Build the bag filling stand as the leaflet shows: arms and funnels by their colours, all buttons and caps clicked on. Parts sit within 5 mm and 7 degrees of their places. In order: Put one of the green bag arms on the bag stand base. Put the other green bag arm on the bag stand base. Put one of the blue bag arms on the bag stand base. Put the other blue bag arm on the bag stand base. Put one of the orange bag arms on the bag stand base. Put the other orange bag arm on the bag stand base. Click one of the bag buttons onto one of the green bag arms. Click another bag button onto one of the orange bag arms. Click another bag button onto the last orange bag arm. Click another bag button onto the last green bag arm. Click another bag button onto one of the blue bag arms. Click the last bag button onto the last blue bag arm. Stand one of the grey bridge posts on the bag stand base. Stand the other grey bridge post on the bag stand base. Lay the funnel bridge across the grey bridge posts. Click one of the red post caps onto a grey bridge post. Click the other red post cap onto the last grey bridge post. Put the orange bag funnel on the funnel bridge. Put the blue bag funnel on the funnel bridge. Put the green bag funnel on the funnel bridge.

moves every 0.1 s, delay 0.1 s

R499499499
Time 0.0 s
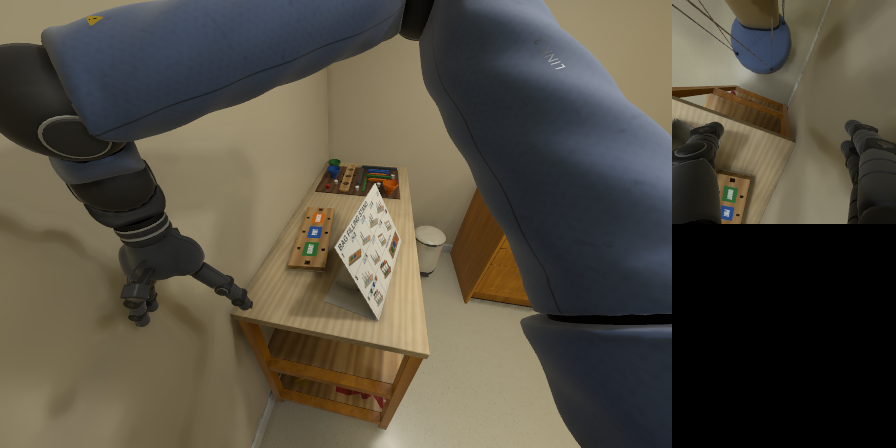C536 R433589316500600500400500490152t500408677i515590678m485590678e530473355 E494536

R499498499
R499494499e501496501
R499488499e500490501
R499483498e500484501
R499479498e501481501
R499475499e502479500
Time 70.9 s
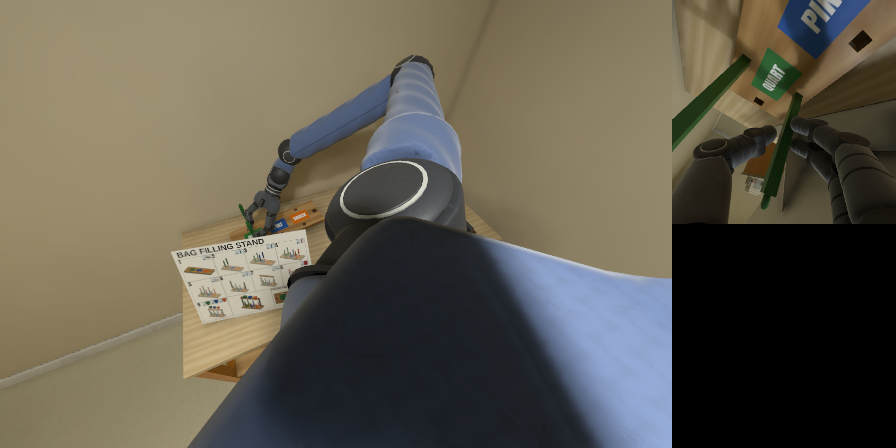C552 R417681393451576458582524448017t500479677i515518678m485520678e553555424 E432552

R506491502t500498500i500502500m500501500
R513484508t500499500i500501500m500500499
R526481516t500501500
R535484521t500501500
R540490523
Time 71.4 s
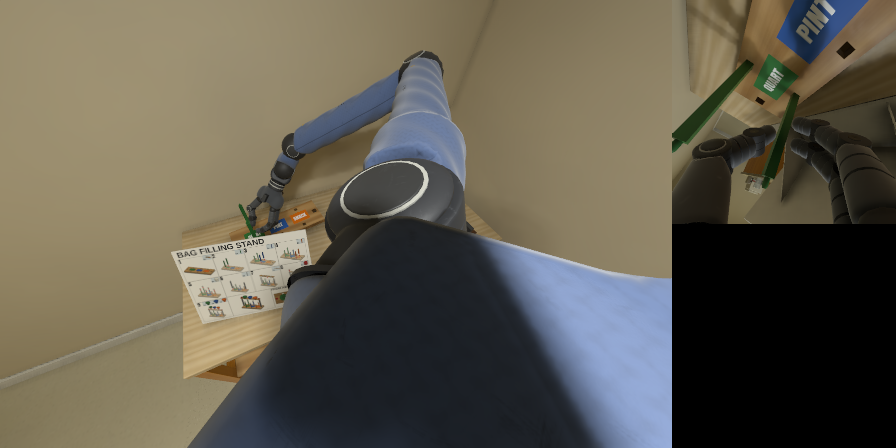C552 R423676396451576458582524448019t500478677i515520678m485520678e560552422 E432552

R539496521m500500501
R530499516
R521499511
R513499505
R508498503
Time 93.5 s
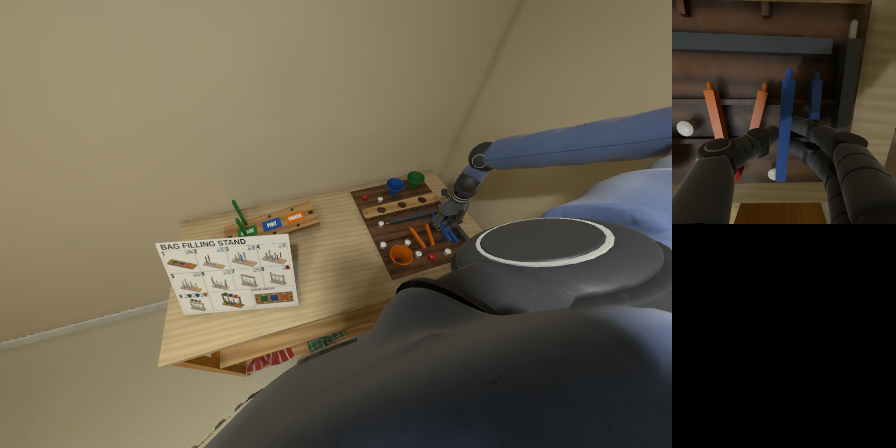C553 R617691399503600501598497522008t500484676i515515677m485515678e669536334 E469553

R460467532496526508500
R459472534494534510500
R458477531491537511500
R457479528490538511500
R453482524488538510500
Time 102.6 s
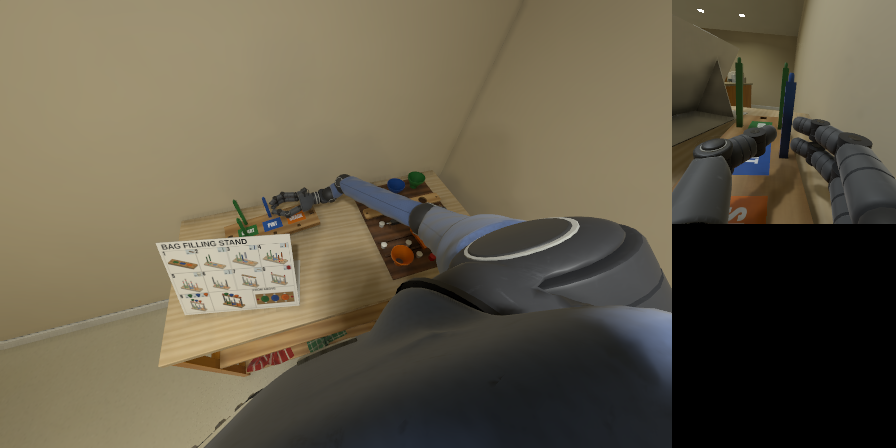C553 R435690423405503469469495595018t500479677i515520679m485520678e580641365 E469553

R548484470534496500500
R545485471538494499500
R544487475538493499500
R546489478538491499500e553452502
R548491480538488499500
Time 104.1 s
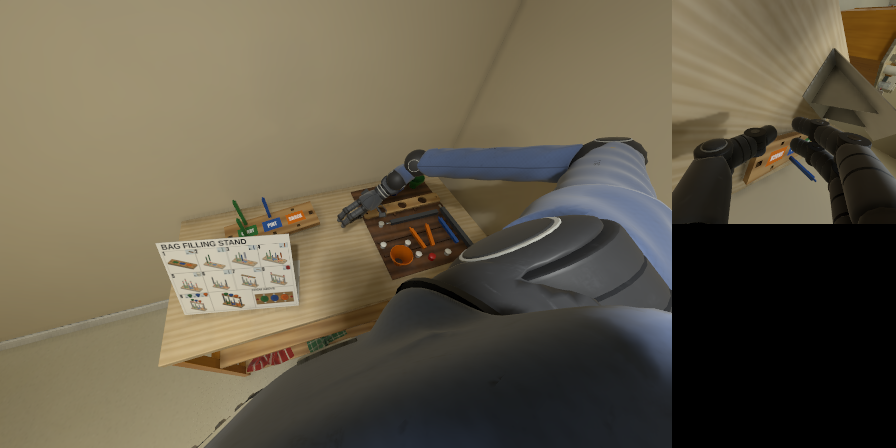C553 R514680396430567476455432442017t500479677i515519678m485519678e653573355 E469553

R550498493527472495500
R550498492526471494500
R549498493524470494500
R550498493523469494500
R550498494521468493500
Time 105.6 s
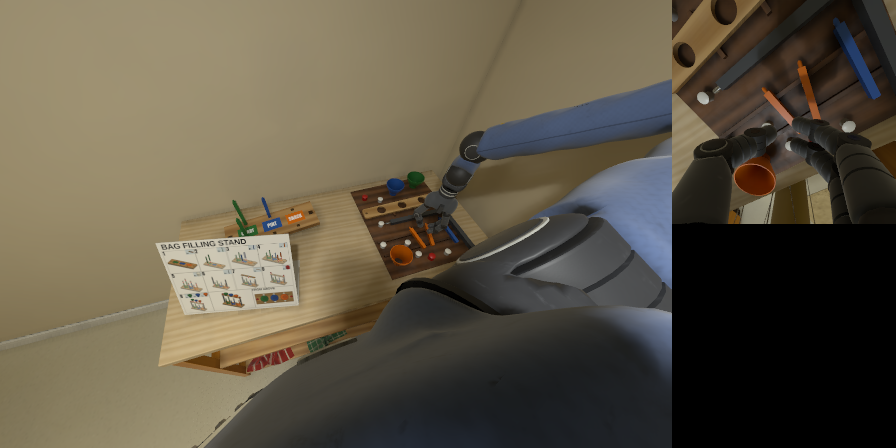C553 R597680392492600496594506467017t500479677i515519678m485519678e665524339 E469553

R548503514504464487500
R550507517502469489500
R548512517501477491500
R534518511501488494500
R518522504501495497500
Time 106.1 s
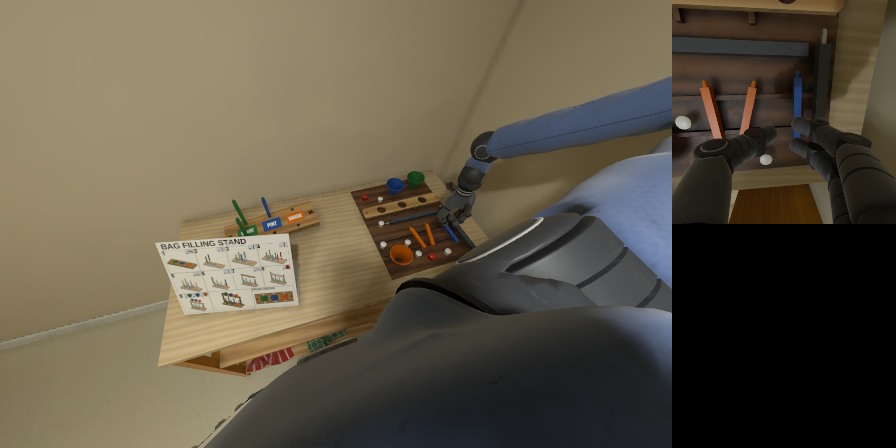C553 R624684400512599503596487524017t500479677i515519678m485519678e665522339 E469553

R505519501
R500511499
R498506498
R499503498
hold
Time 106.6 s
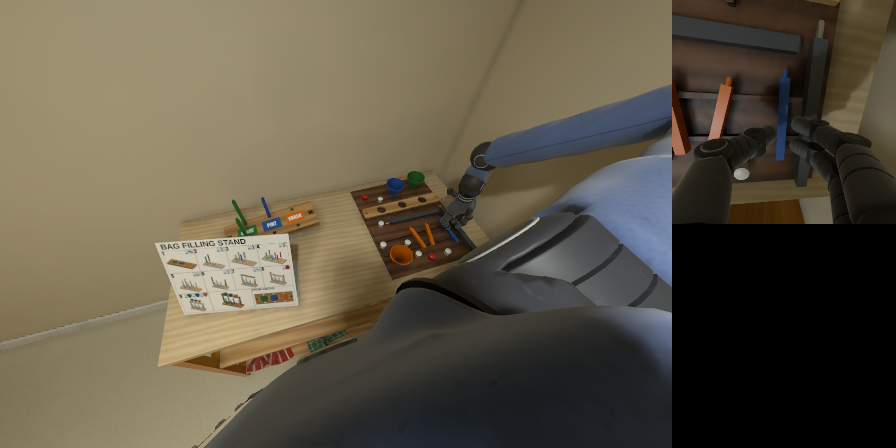C553 R629692402515599504595485529017t500479677i515519678m485519678e664527341 E469553

hold
hold
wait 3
R499507500
R499515502
R499519501
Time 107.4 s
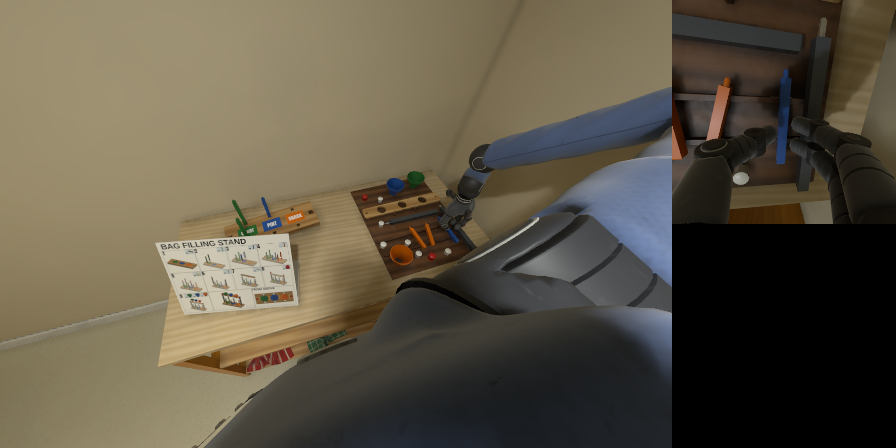C553 R629695402515599504595485528017t500479677i515519678m485519678e664529342 E469553

R499517500
R499509499
hold
hold
Rt500504500i500496500m500496500
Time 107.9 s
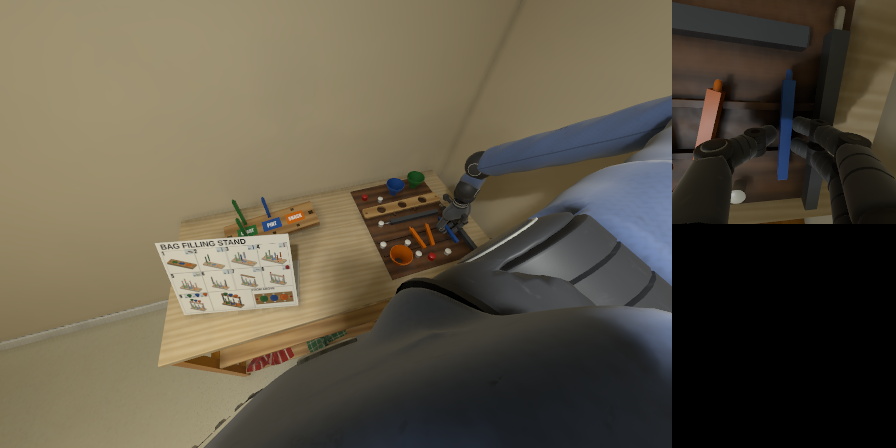C553 R629701403515599504595485528017t500479677i515519678m485519678e664535343 E469553

Rt500505500i500495500m500495500
Rt500505500i500495500m500495500
Rt500501500i500499500m500499500
Rt500507497i500495498m500495498
Rt500513494i500490496m500490496
Rt500517492i500487494m500486494
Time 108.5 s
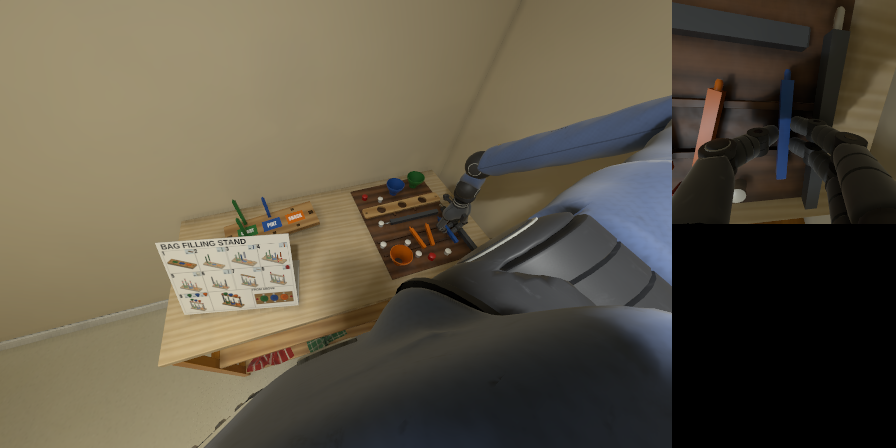C553 R629701403515599504595485528010t500483677i515516678m485516678e664535343 E469553

hold
Rt500517493i500487495
hold
hold
R500495498
R500492498
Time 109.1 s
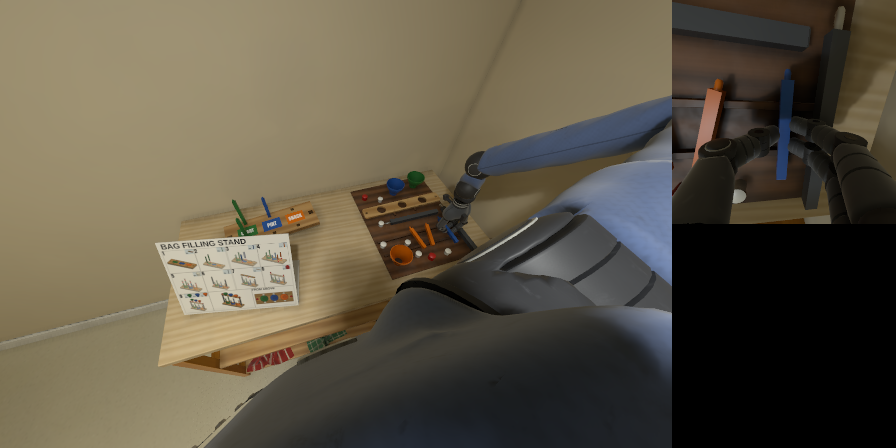C553 R629701403515599504595485528008t500484676i515515677m485515678e664535343 E469553

R500488499
R499486499
R499487499
R500490499
hold
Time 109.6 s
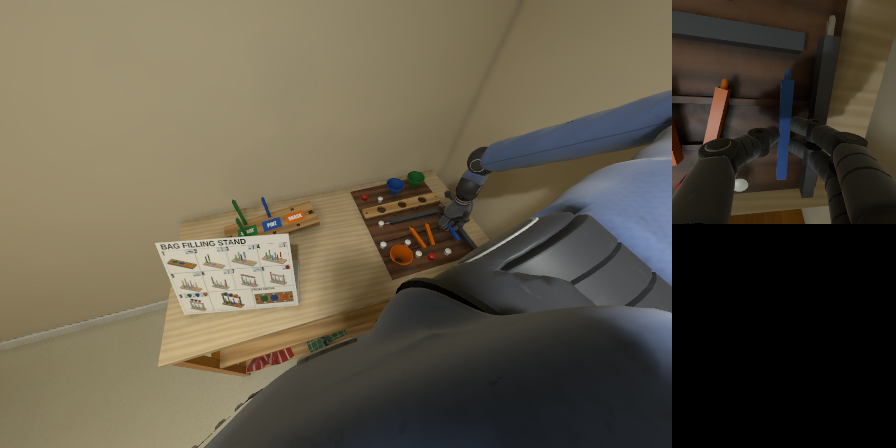C553 R629696402515599504595485528008t500484676i515515677m485515678e664531342 E469553

hold
R499498499
hold
hold
hold
R499486499
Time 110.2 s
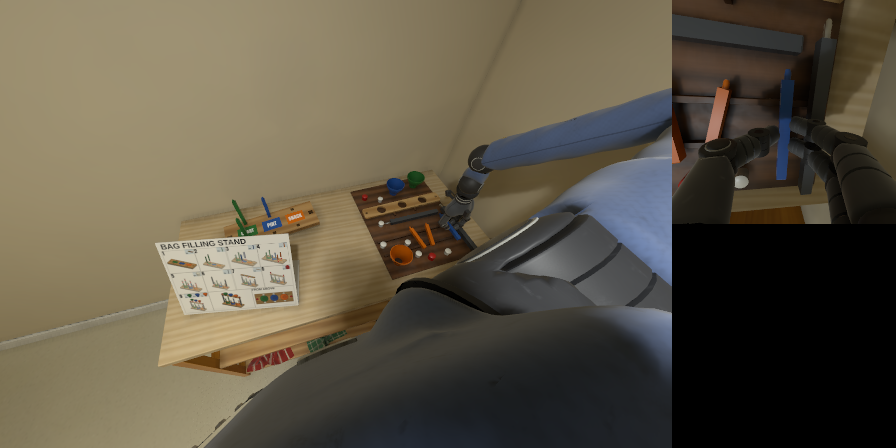C553 R629695403515599504595485528008t500484676i515515677m485515678e664530342 E469553

R496473501500502500500
R483464511500508503500
R468464520500515506500
R460467526499525509500
R459473528498533511500
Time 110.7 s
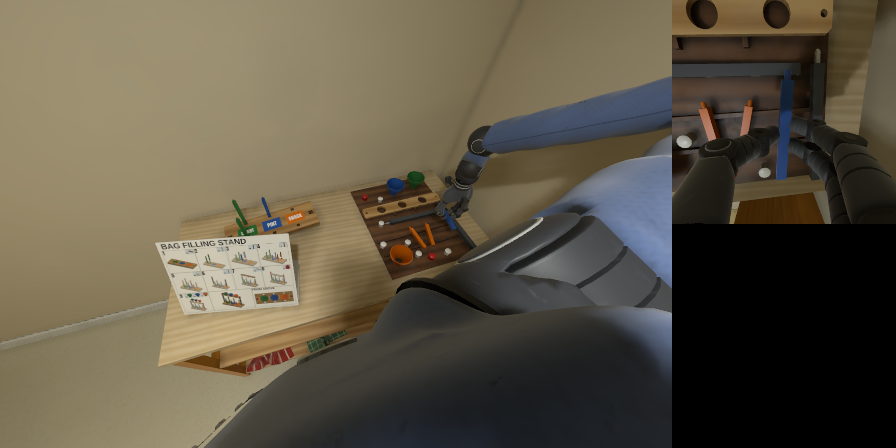C553 R619681409509600503599490513008t500484676i515515677m485515678e664526341 E469553

R458477526496537512500
R456481522495537513500
R453483517493537512500
R451486513491537511500
R450489510490537511500
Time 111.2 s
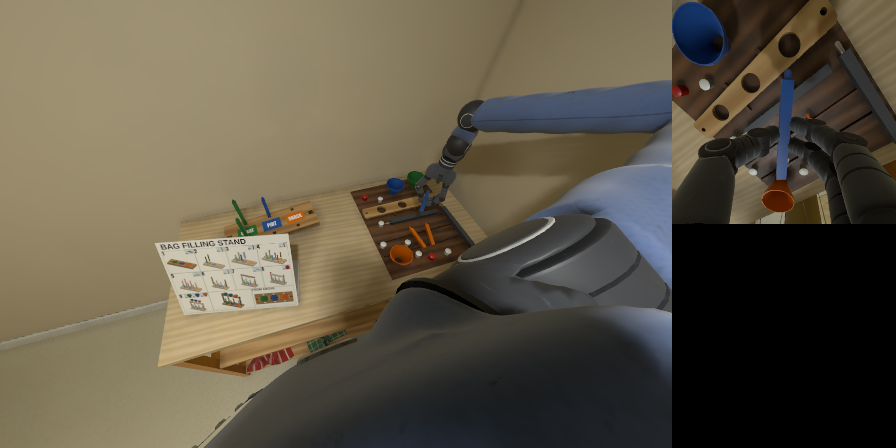C553 R595671421486599495585509448008t500484676i515515677m485515678e663537344 E469553

R449491508488536510500
R449493506486536510500
R448494504484535509500
R449495503483534509500
R448496502482534508500
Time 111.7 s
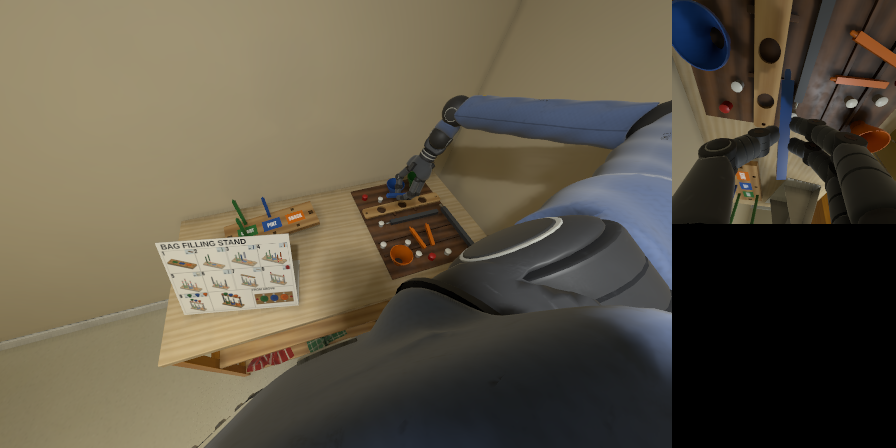C553 R568667425463592488532500405008t500484676i515515677m485515678e660552350 E469553

R448497501480533508500e487527513
R448498499478532508500
R448498499476531507500
R448499498475530506500
R448499498474529506500
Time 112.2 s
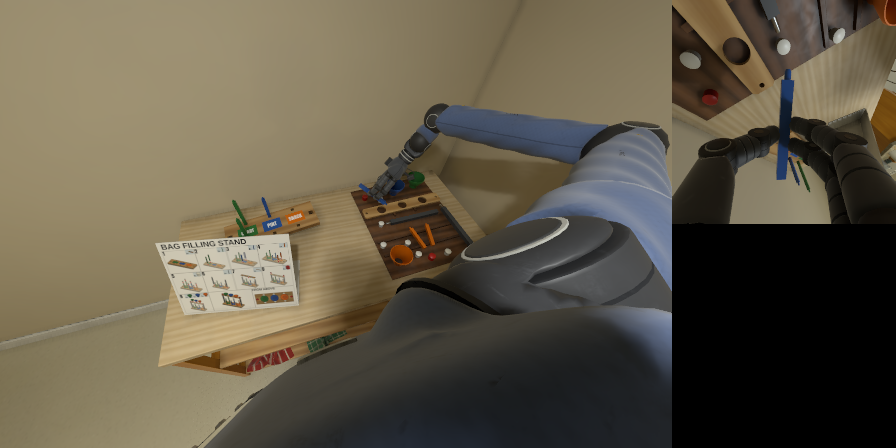C553 R536667426441578481472458414008t500484676i515515677m485515678e651571357 E469553

R449500497473528506500
R448500496471527505500
R448499496470525505500
R448500495469524505500
R448500494468522504500
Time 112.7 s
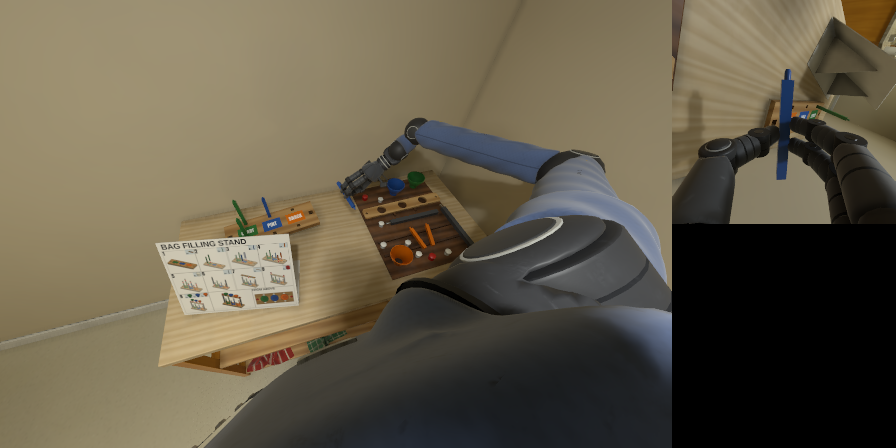C553 R511667425425562477448423462008t500484676i515515677m485515678e644587360 E469553

R448500493467521504500
R448500492466519503500
R448501490465518503500
R448500489464516503500
R449502487464514503500
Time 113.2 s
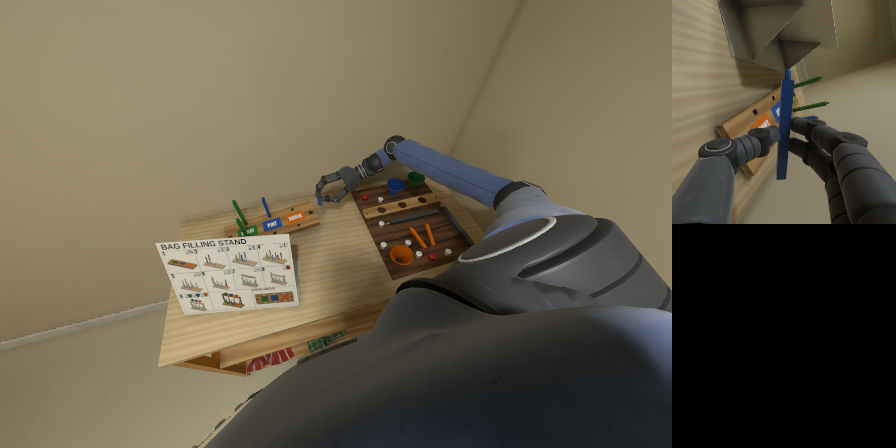C553 R483668421413541473451419533008t500484676i515515677m485515678e629612359 E469553

R449501485463513503500
R450501481462511503500
R452502478462509502500
R453503474462507502500
R453505471462506502500
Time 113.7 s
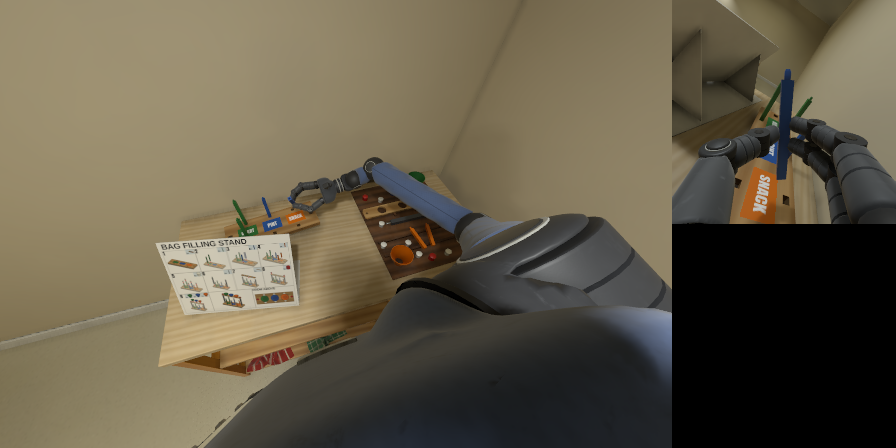C553 R454669411405515471468467589008t500484676i515515677m485515678e605643350 E469553

R453510470469504502500
R454515471477502502500
R468521480487501501500
R485524490
R497520497499500500500
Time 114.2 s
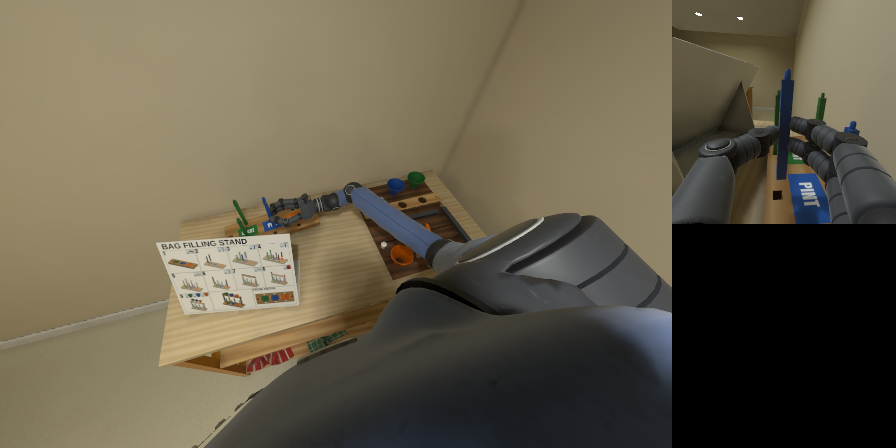C553 R436677400404502471471501596008t500484676i515515677m485515678e590657341 E469553

R500512499500500500500
R500506499
hold
R499500498
hold
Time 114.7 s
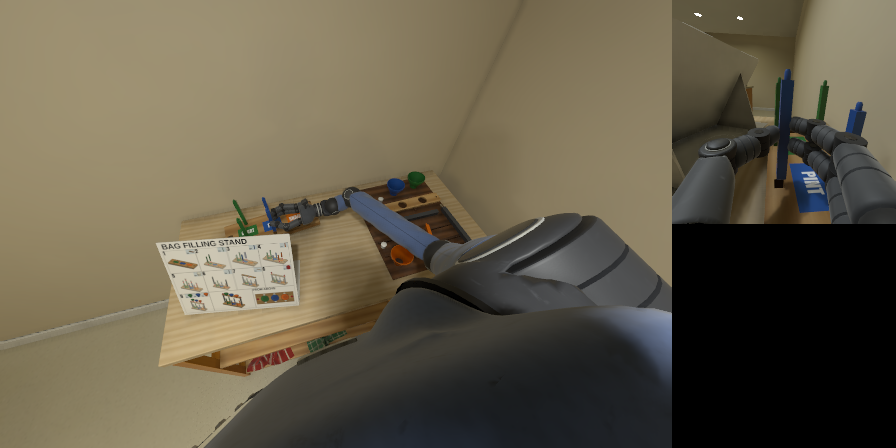C553 R435682400404502471471501596008t500484676i515515677m485515678e588658340 E469553

hold
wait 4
R500500498
R500502498500501500500
R500503497
R500504497501501501500
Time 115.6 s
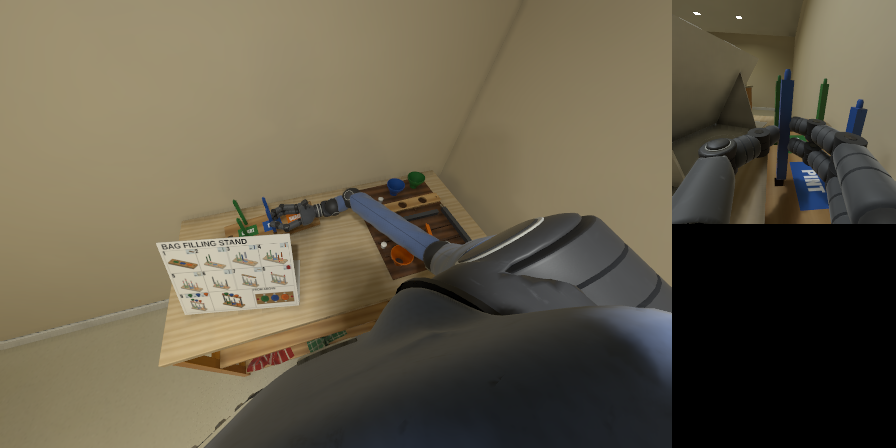C553 R435684400404502472472501596008t500484676i515515677m485515678e588659340 E469553

R500504498
R500505498
R499504498
R499504498
R500504499
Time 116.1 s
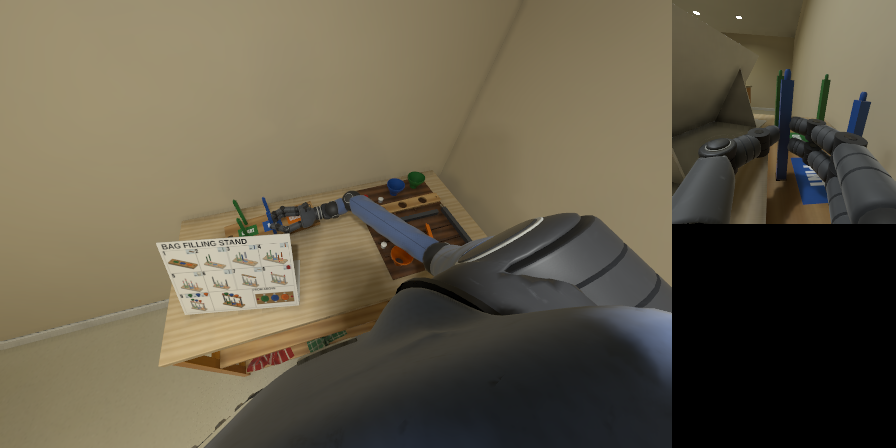C553 R435686399404501473473500596008t500484676i515515677m485515678e587659339 E469553

R500504499
R500504499
R500503499
R500503499
R499504499
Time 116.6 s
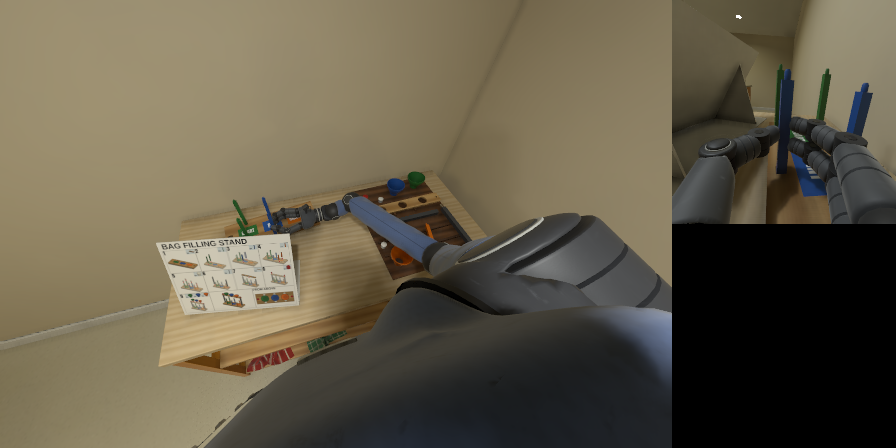C553 R435689400404501473473500596008t500484676i515515677m485515678e587660339 E469553

R500504498
R500504498
R500503499
R500498499
R500498498
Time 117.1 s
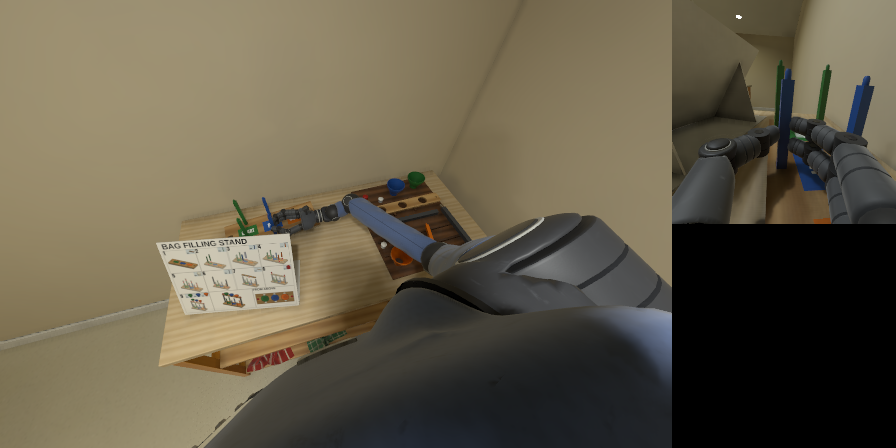C553 R435691400404501473473500596008t500484676i515515678m485515678e586660339 E469553

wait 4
Rt500515493i500489496m500488496
Rt500507497i500495498m500495498
Rt500499500i500501500m500501500
Rt500498500i500502500m500502500
Rt500497500i500503500m500503500
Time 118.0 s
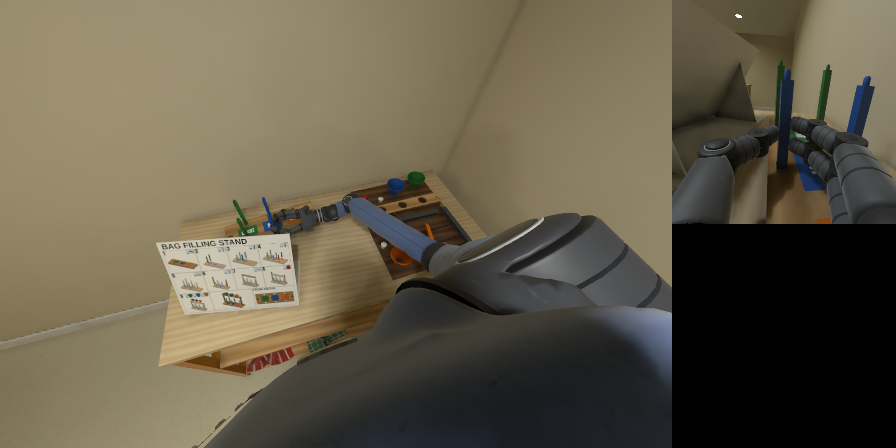C553 R435691400404501473473500596012t500482676i515517678m485517678e586660339 E469553

hold
R499498499
Rt500499500
Rm500501500
R500498498t500499500
Ri500501500
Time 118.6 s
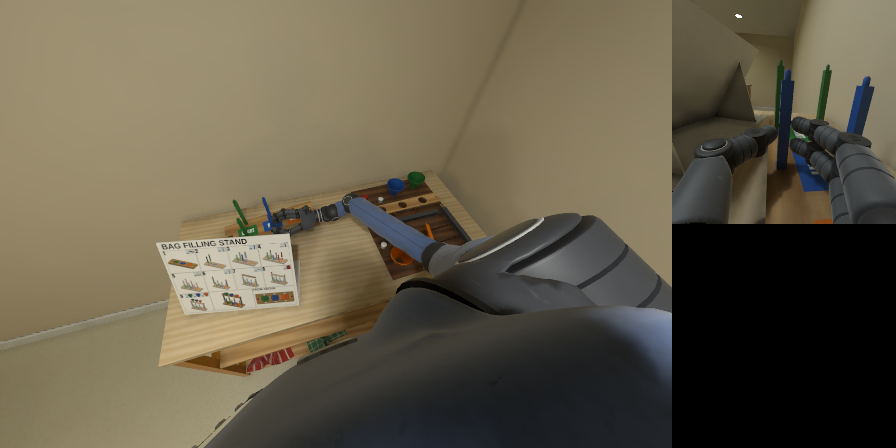C553 R435691400404501473473500596016t500480676i515519678m485519678e586660339 E469553

hold
hold
hold
R512499503t500498500i500502500m500502500
R526498506t500499500i500500501m500501500
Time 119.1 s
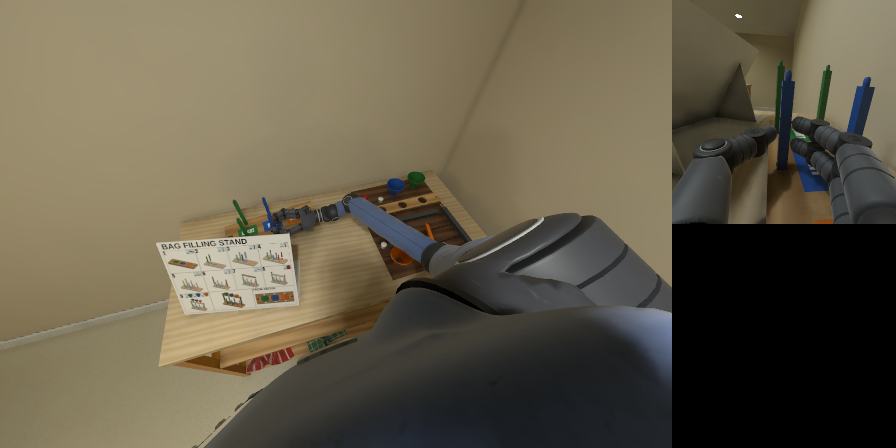C553 R435691400404501473473500596018t500479676i515520678m485519678e586660339 E469553

R543495509t500501500m500499500
R553490509t500501500i500499500m500499500
R558487509
R554486508
R544488506
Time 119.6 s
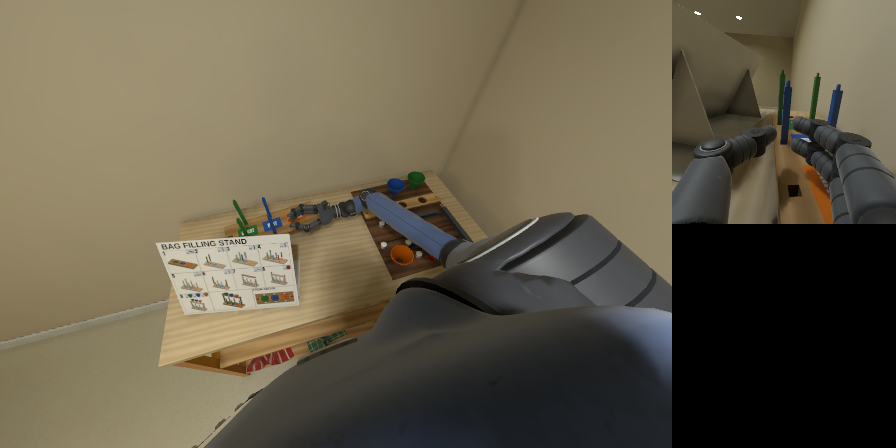C553 R461687405404502473473500596018t500479676i515519678m485520678e606652338 E469553

R533490504
R521493502
R512495501
R507497499
R504498499
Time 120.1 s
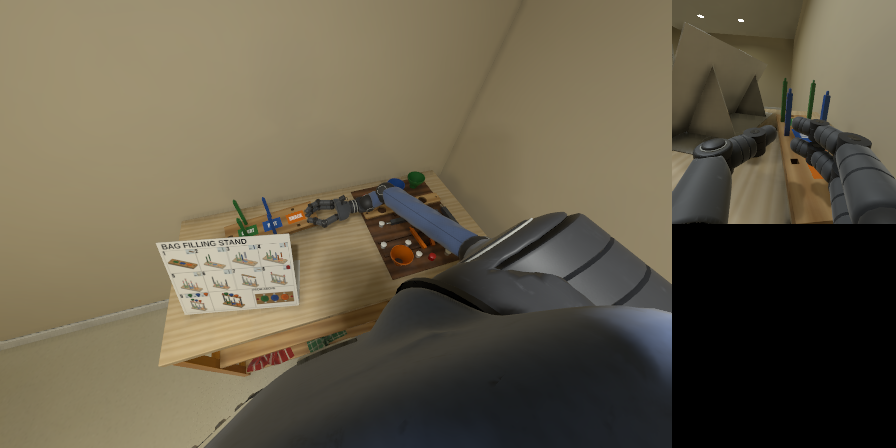C553 R474684407404501473473500596018t500479676i515519678m485520678e612648338 E469553

hold
hold
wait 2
B500500499
B500500490
B500500474
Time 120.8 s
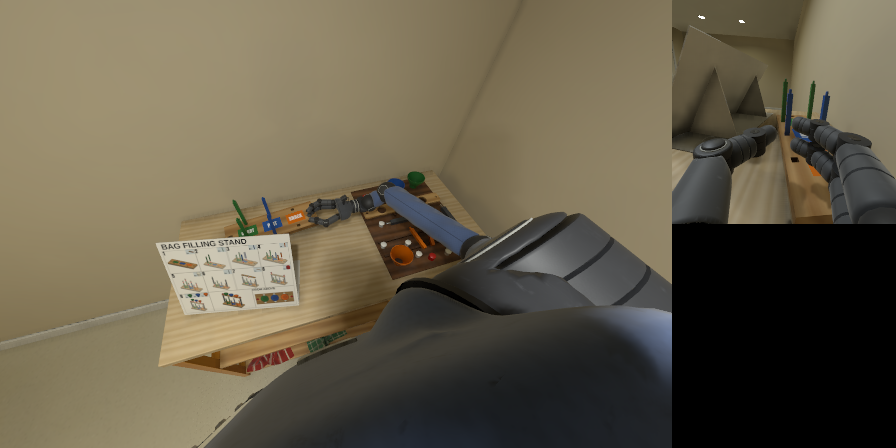C553 R475684407404501473473500596018t500479676i515519678m485520678e613647338 E469553

B500499457
B500499444
B500499439
B501499441
B501499450
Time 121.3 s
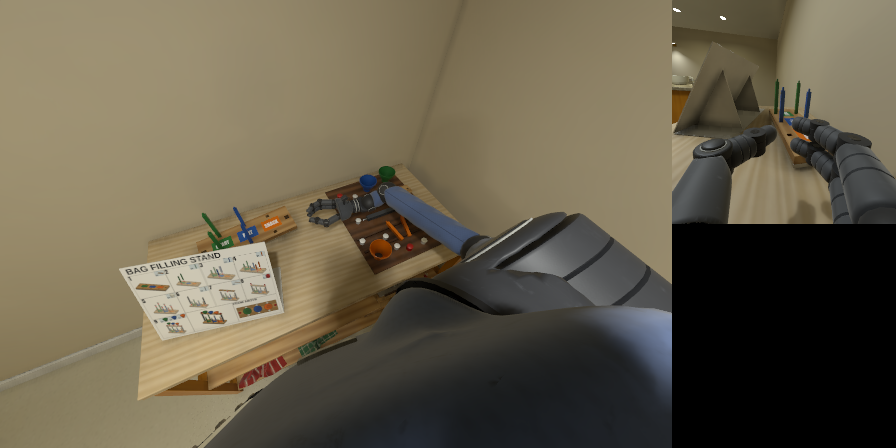C553 R476684407404501473473500596018t500479676i515519678m485520678e613647337 E469553

B500499465
B499500483
hold
R499498498
hold
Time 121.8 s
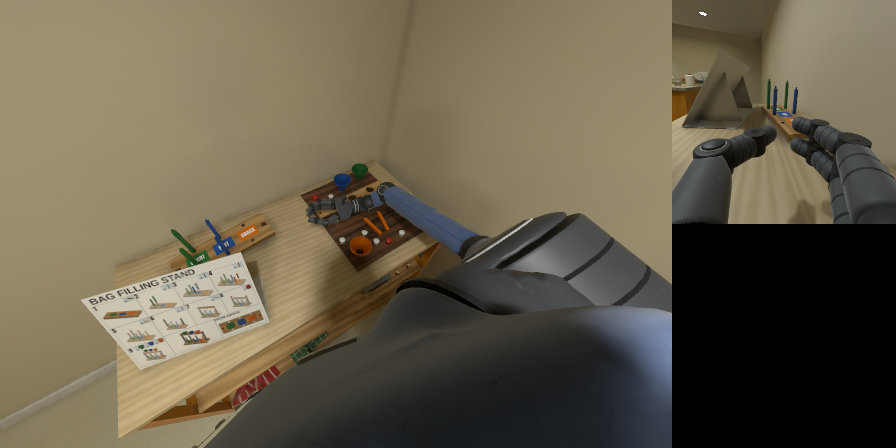C553 R475684407404501473473500596018t500479676i515519678m485520678e612647338 E469553

hold
R496488496502498500500
R489476492504496500500
R477466484508492499500
R468463476512487499500
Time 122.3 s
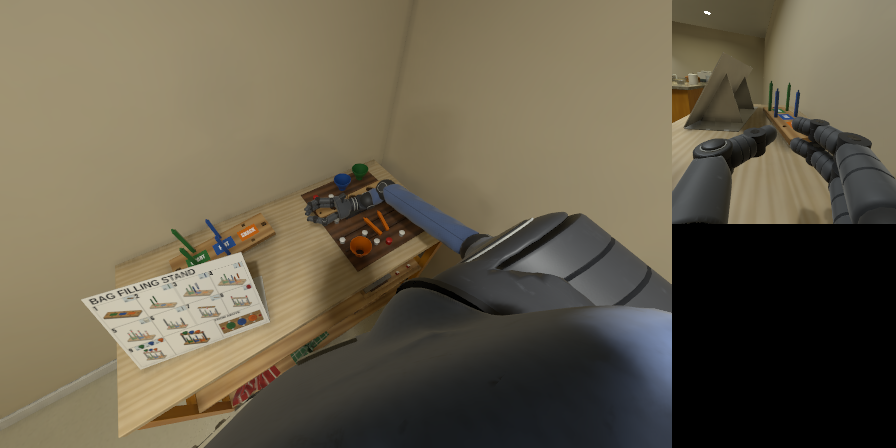C553 R473679406405502470470497595018t500479676i515519678m485520678e613646339 E469553

R465465471516482499500e476484539
R467469469518479499500
R476476470520478499500
R488483473520477499500
R500490479519478498500
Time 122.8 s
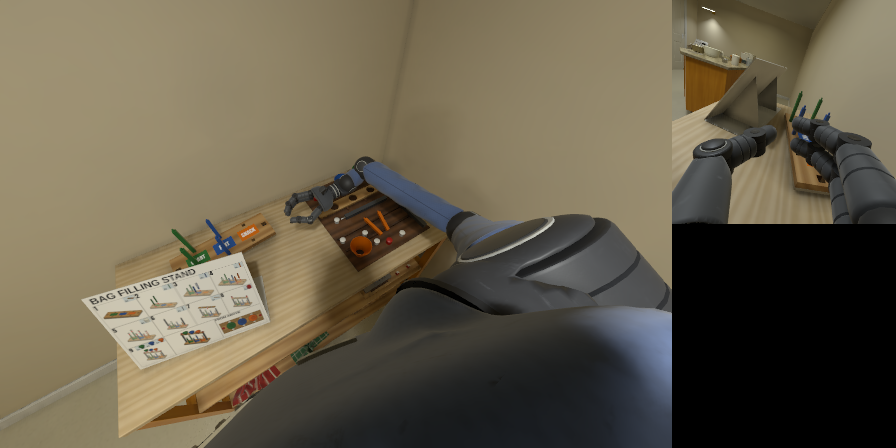C553 R458664391418516445443473577018t500479676i515519678m485520678e603638357 E469553

R509495488517481498500
R515499492515482498500e488464535
R519501496513483498500e493455536
R524503502512485497500e499448535
R527504505511487497500e501447531
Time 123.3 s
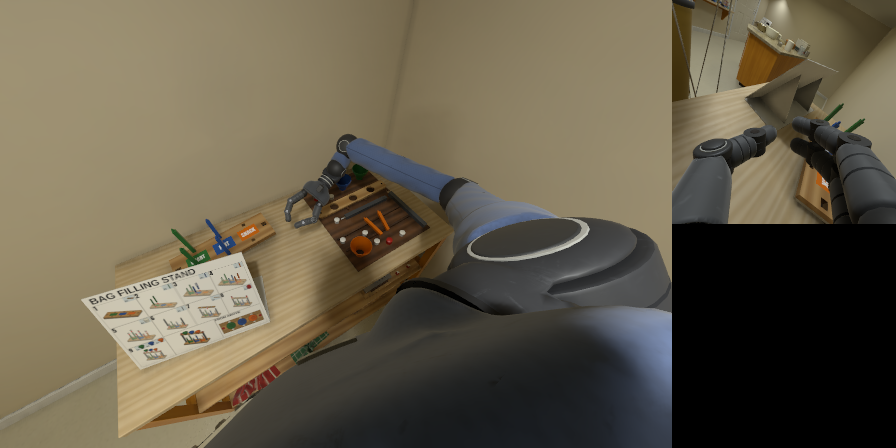C553 R463662384441537428421456543018t500479676i515519678m485520678e597619376 E469553

R528504506511487497500e500449527
R529504508510488498500e498450525
R532504510509489497500e497452523
R534505512508489497500e496454519
R535504513508489497500e495455517
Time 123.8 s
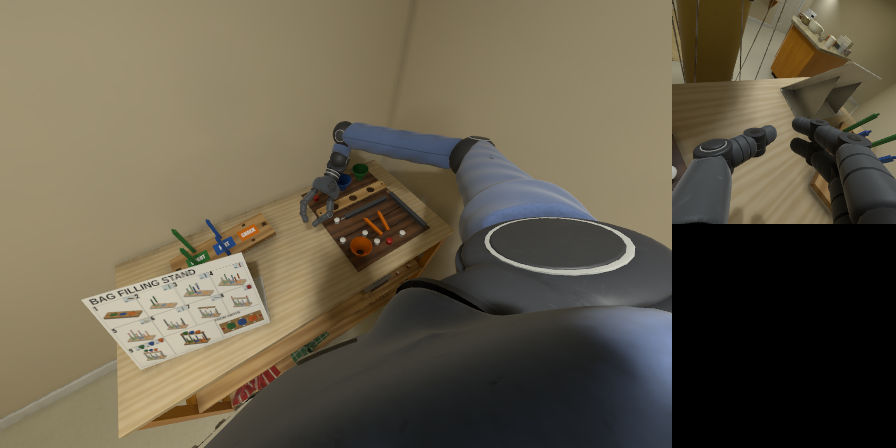C553 R481666389461553425412455514018t500479676i515519678m485520678e599588391 E469553

R536504514507490497500e494458515
R538504515507491497500e494460514
R540503516507491497500e494460513
R543503518507490496500e492460510
R546503519507490496500e490463511
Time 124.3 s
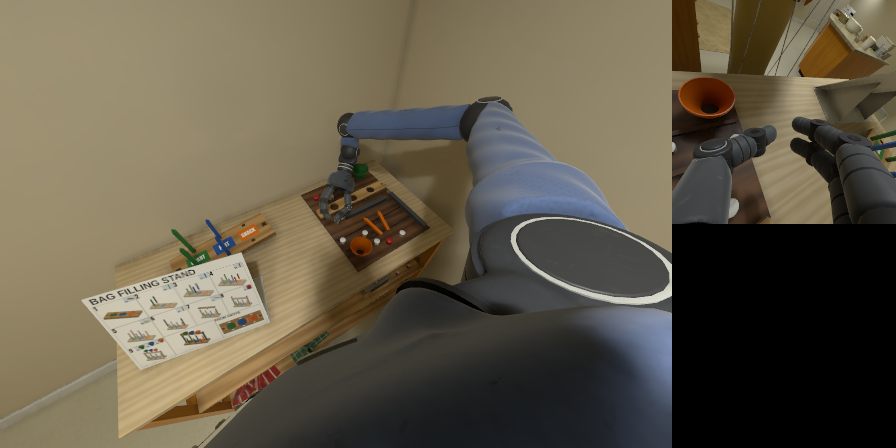C553 R500669397475562426410457495018t500479676i515519678m485520678e599570395 E469553

R550503521506490496500e489461508
R555503522506490495500e489464507
R557502522506491495500e490468507
R557503521505491495500e487470506
R557505520504491495500e482470508
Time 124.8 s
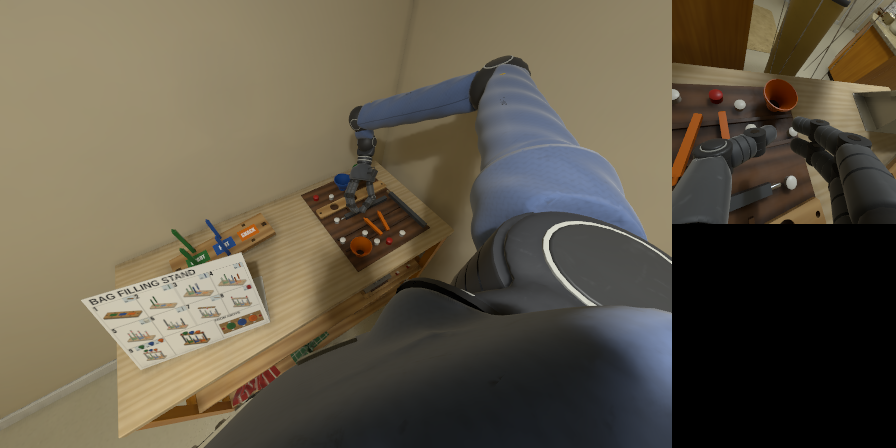C553 R529672409491571430409465476018t500479676i515519678m485520678e598551398 E469553

R556510519504492495500e485484506
R547521515503494496500e486503505
R533534508502496497500e483518506
R518538503e480523506
R506530501501498499500e482522505
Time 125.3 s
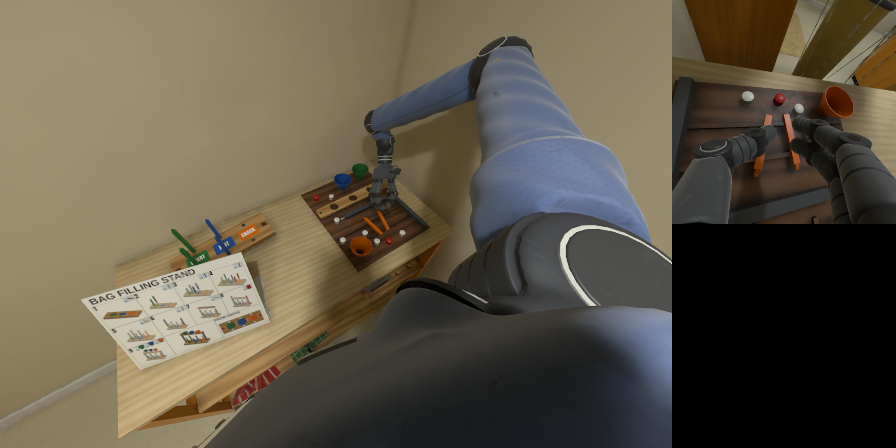C553 R555681418502574433411471465018t500479676i515519678m485520678e593545400 E469553

R501521498e486519504
R499511497
R499505497
R500503497
hold
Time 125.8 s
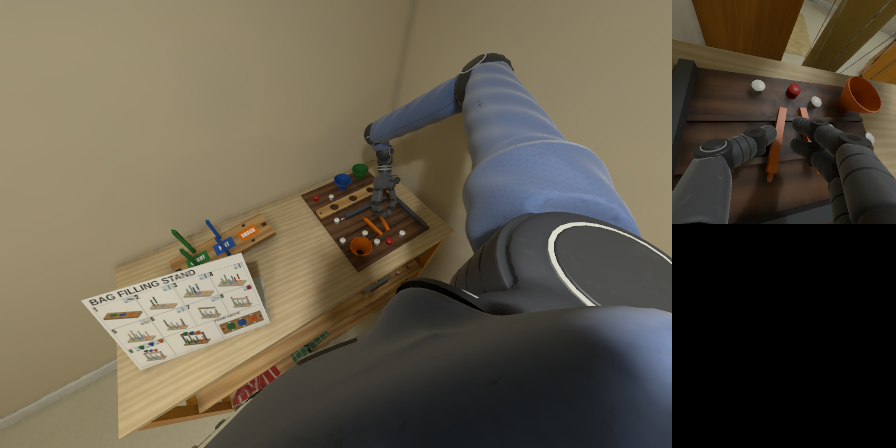C553 R557692419504575433411472463018t500479676i515519678m485520678e589551401 E469553

R499499499
hold
hold
hold
hold
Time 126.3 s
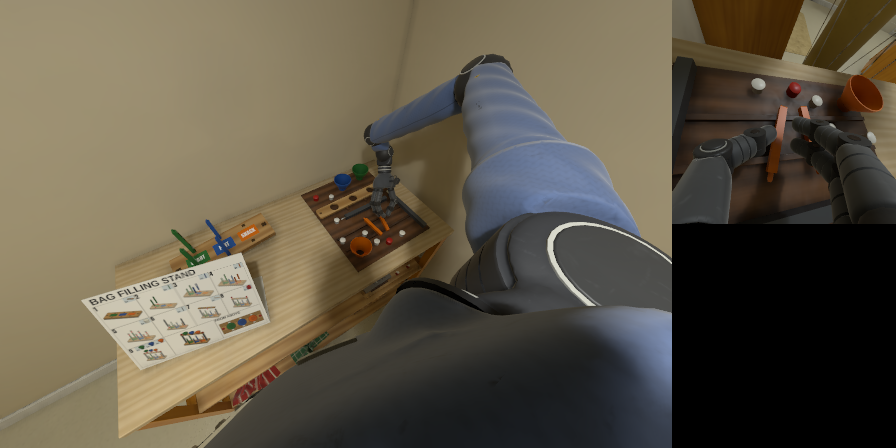C553 R557693419504575434411472463018t500479676i515519678m485520678e589552401 E469553

hold
R500508498501500499500
R499517498502500498500
R499520498
R500517499
R500510498
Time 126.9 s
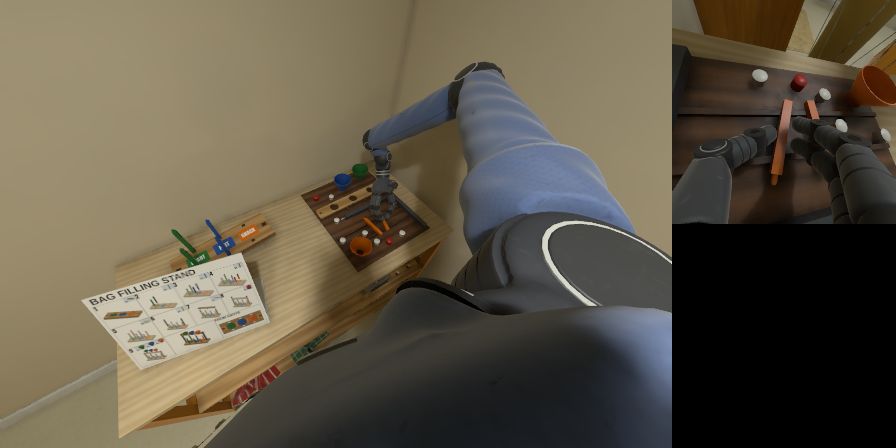C553 R557700419506575435411474463018t500479676i515519678m485520678e587556402 E469553

hold
hold
Rt500504500i500496500m500496500
Rt500505500i500495500m500495500
Ri500495500m500495500
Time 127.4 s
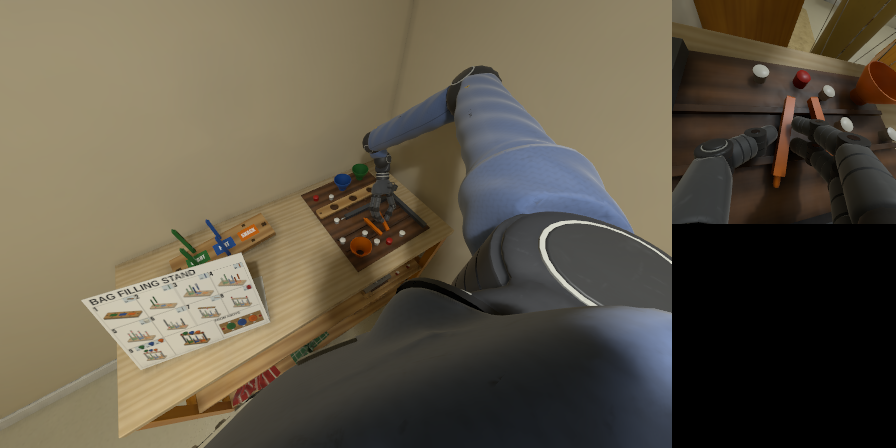C553 R557702419506576435411474463014t500481676i515518678m485518678e586557402 E469553

Rt500505500i500495500m500495500
Rt500500501i500495500m500499500
Rt500499500i500495500
Rt500504498i500497498m500496498
Rt500512495i500494497m500491497
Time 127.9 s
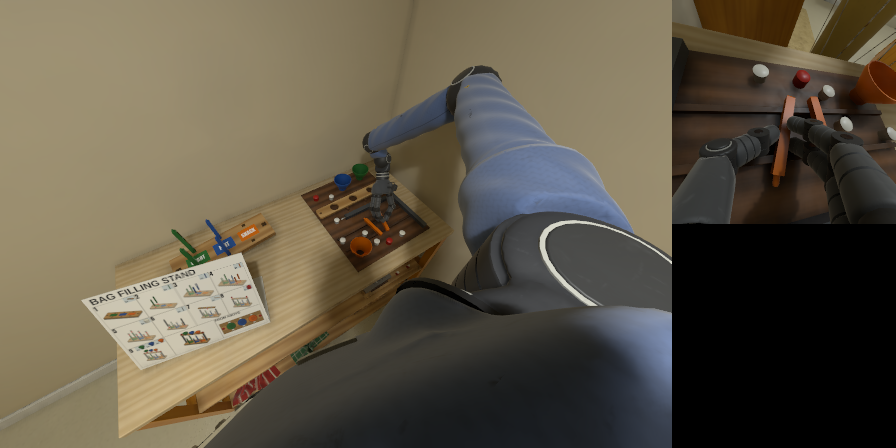C553 R557702419505576435411474463008t500483677i515512679m485515678e586557402 E469553

Rt500518492i500490495m500487495
Rt500517492i500488494m500486494
Rt500516493m500485494
hold
hold
R500495499
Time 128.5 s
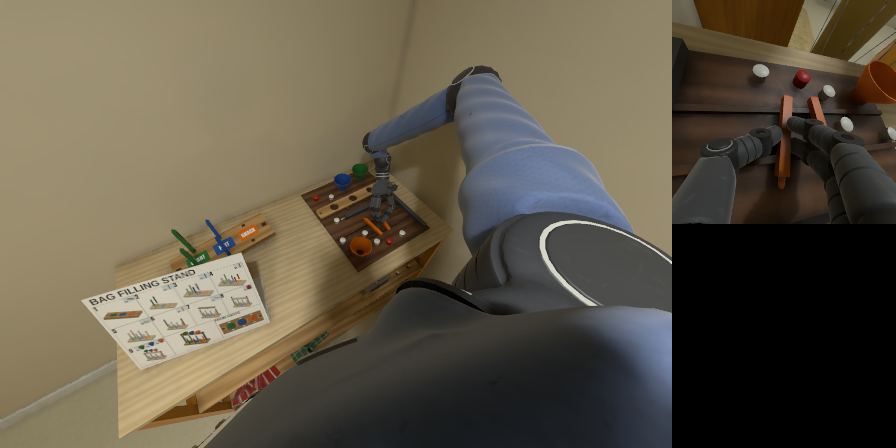C553 R557702419506576435411474463005t500486675i515512678m485515678e586557402 E469553

R500492499
R500488498
R500486497
R500487498
R500490499
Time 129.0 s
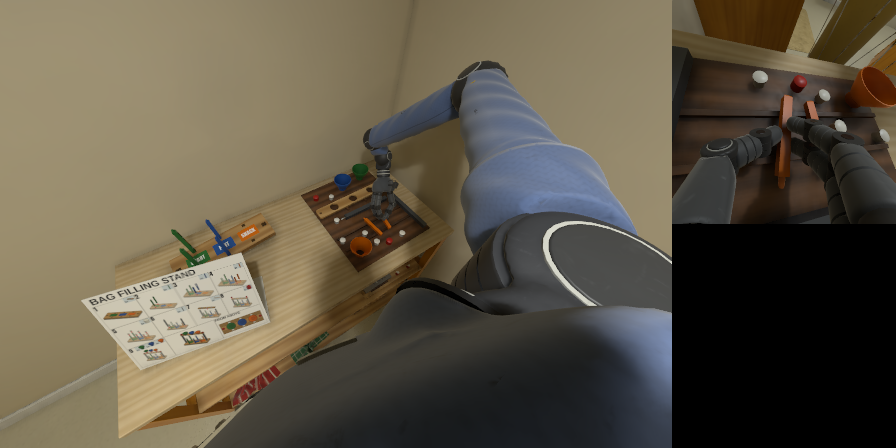C553 R557697419505576435411474463005t500486675i515512678m485515678e589554401 E469553

R500494498
hold
hold
hold
R497486498
R491475498e499486501
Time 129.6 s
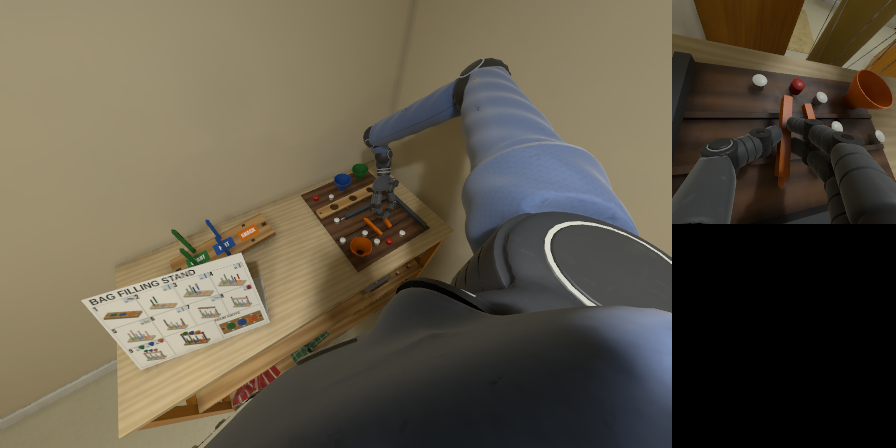C553 R557696419506576435411474463005t500486675i515512678m485515678e589554401 E469553

R471473497503499503500e500485501
R450478494505499506500e501490499
R437482493508498510500e506492498
R435488492512497514500t500514494i500487494m500484493e517496493
R434488493514497516500e521498493
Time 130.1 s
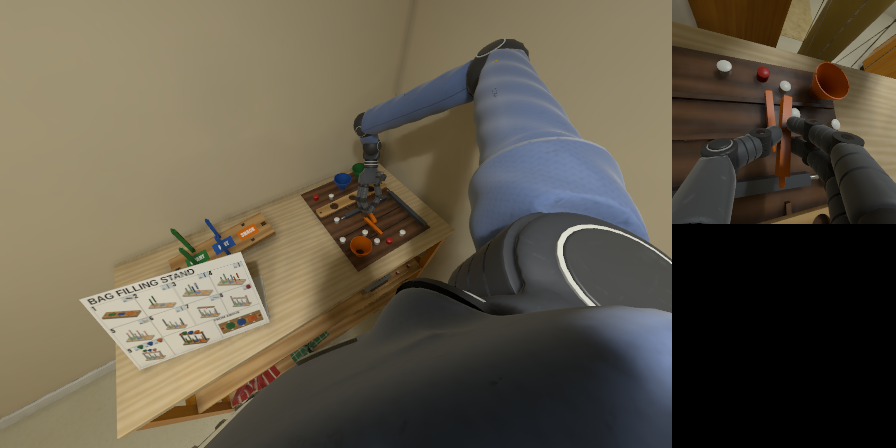C553 R535683417499582443415469457005t500486676i515512678m485515678e593544400 E469553

R434487493515497516500e517499494
R433492491516496516500e513503496
R433491492517496515500e508503497
R433491492517496515500e504504500
R433491492518496514500e499506502
